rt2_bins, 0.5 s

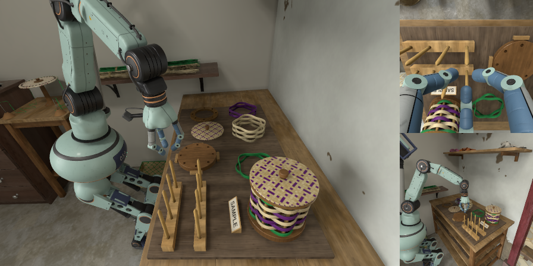R 361 -281 228, 1 0 -100, 50 87 1, 22, tips 0 -21 146, 16 9 146, -16 9 146. Base. Camera 509 -745 591, -8 82 -56, 100 3 -9

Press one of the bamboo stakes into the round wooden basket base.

0 128 128 74 128 128 128 209 128 128 128 128 128 128 128 128 128 128 128 128
